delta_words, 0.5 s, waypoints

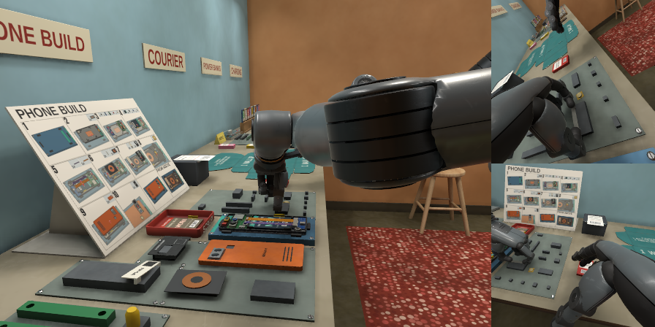R 198 173 941, -18 85 -50, -94 0 33, 96, tips 17 -13 122, 29 106 123, 6 107 125, -18 107 121. L 64 270 772, 1 100 3, 0 3 -100, 21, tips 17 -20 108, 26 -71 109, 6 -44 72, -13 -40 64. Base. Camera 1083, -1 21 98, 100 3 0

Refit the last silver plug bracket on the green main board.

R right 0t500500500i500500500r500500500 L up 5 close 15t501494499i499507498m500500495r500499495 B500500500
